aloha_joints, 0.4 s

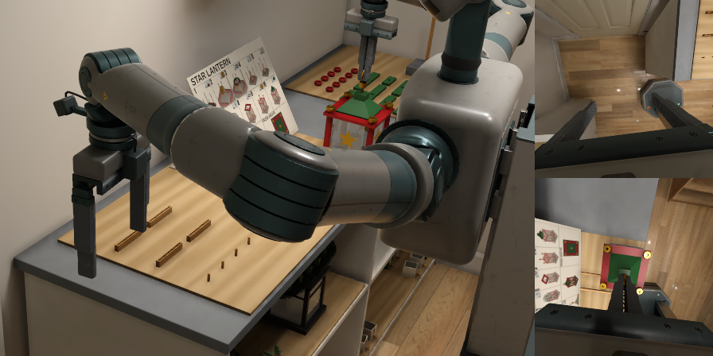R joints 76 97 -70 97 -88 96 -85, 387 -701 279, 0 0 -100, -100 8 0, 3. L joints -8 112 19 118 114 -89 33, 426 476 392, 0 0 -100, 0 -100 0, 128. Torso joints 787. Base. Camera -131 1378 1068, 31 -83 -47, -92 -38 8
[-0.139, 1.953, 0.331, 2.055, 1.988, -1.546, 0.570, 1.00, 1.331, 1.698, -1.214, 1.695, -1.531, 1.681, -1.484, 0.03, 0.787, 0.000, 0.000, 0.000]

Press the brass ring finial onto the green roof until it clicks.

[-0.139, 1.953, 0.331, 2.055, 1.988, -1.546, 0.570, 1.00, 1.328, 1.701, -1.220, 1.689, -1.523, 1.668, -1.492, 0.00, 0.787, 0.000, 0.000, 0.000]
